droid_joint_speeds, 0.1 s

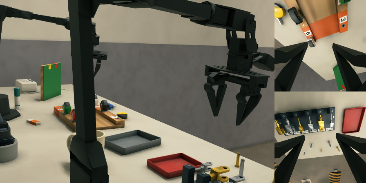R joints -1 -5 100 3 84 1, 395 -469 1019, 1 4 -100, 4 100 4, 66. L joints 25 7 90 -11 86 87, 423 348 1000, 3 21 -98, -88 46 8, 52. Camera -168 -961 1190, 54 83 -18, 84 -54 5

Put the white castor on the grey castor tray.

[0.00, 0.00, 0.00, 0.00, 0.00, 0.00, 0.00, -0.14, 0.58, -0.35, -0.17, -0.10, 1.00, 0.27]
